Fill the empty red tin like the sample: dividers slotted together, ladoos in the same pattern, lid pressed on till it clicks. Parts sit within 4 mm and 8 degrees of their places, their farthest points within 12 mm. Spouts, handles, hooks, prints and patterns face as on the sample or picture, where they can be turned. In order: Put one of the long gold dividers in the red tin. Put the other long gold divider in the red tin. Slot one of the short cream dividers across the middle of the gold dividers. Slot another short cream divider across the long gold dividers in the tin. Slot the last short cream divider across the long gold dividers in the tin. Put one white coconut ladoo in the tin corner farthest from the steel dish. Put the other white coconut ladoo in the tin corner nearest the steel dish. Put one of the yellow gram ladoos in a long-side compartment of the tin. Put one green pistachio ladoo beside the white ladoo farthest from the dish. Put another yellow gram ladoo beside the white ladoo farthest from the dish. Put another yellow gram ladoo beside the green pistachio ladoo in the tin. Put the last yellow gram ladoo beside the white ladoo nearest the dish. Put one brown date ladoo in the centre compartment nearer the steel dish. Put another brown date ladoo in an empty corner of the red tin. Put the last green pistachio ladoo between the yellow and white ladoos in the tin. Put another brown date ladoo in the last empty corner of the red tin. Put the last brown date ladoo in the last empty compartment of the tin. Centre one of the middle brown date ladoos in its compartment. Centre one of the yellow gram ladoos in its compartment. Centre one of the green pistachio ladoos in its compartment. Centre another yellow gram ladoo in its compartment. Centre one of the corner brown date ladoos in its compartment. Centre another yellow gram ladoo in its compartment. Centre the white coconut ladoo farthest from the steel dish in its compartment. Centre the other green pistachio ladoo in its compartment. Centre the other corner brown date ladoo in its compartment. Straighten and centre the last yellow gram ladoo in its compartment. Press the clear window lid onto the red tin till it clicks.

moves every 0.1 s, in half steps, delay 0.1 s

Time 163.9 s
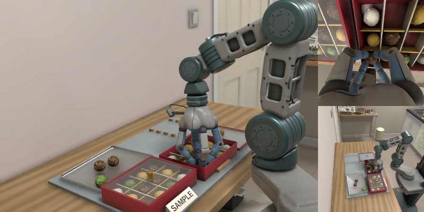C517 R526614481503599484599500515027t500478657i522500657m500524657r477500657e574517450

Rt500498500i502500500m500502500r498500500
R500498500i502500500m500502500
R500482500e512500499
R495464497500500502500
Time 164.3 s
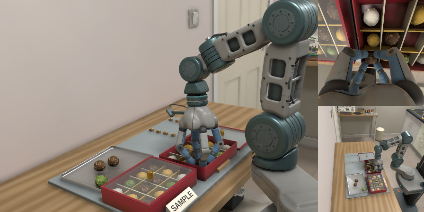C517 R526614481503599484599500515030t500476657i523500657m500525657r475500658e574517450

R474456495501496504500t500499500i501500500m500500501
R445460490503492503500i501500500m500499500
R415478486503488503500
R397494479503484505500m500500499
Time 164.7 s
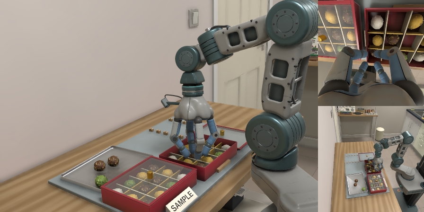C517 R520606480501599486598501518032t500475657i525500657m500526658r474500658e574517449

R389502479506484507500
R387502478506484509500
R387502478506484509500
R389502479506484509500m500500501
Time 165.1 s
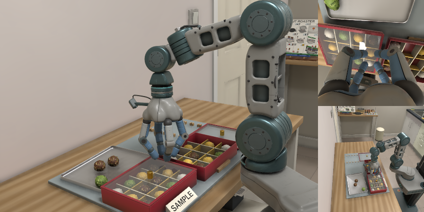C517 R497605476499599489595505530032t500475657i525500657m500525657r474500658e559517453

R389502479506484509500
R389500479506484509500
R394502482506484507500
R406502484506486507500
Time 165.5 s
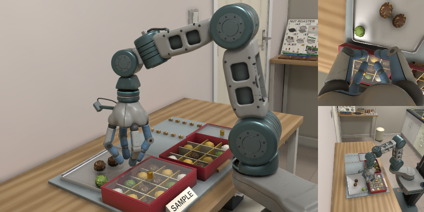C517 R473605472495600493591508541032t500475657i525500657m500526658r474500658e542519454

R430502487506490507500
R455500491503494505500
R477498497
R490500500
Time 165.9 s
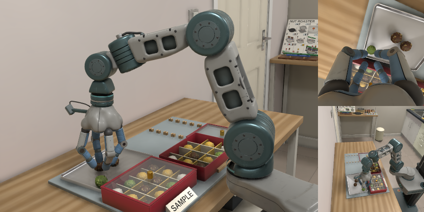C517 R457606469492600495587510548032t500475657i525500657m500526658r474500658e530521453

R496500499
hold
hold
hold
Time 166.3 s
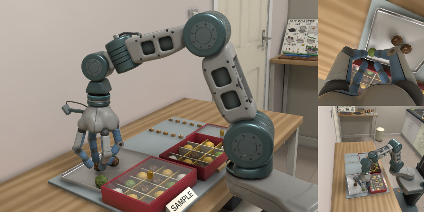C517 R456606469491599495587510549032t500475657i525500657m500526658r474500658e528522453

R502518502502498500500t500497500i503500500m500503500r497500500
R500536502
R500546500
R500544500e492508510
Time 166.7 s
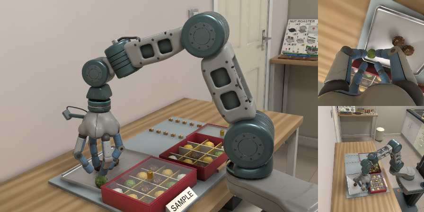C517 R456611469491600496586509549037t500472657i528500657m500528658r472500658e528522453

R502540500
R500534500
R500520498
hold
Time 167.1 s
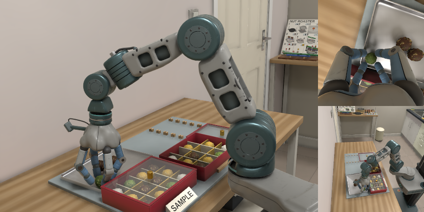C517 R456619469491600496586509549038t500472657i528500657m500528658r472500658e525524455

R502500502
hold
Rt500504501i495500500m500494500r505500500
hold
Rt500505500i495500500m500494500r506500500
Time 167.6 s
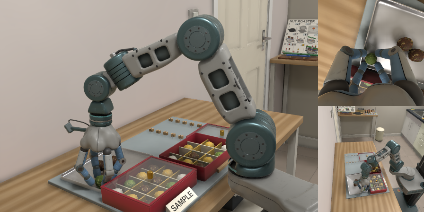C517 R456619469491600496586510550036t500472657i527500657m500527658r472500658e525524455

Rt500506500i495500500m500494500r506500500
Rt500503499i498500499m500496499r503500499
Rt500505497i493500497m500492496r507500496
Rt500507496i490500495m500489494r510500495
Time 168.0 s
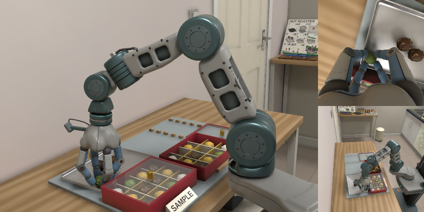C517 R456619469491600496586510549029t500476658i524500658m500523659r476500658e525524455

hold
R500498500i491500496
R500480500m500491496
R500462500
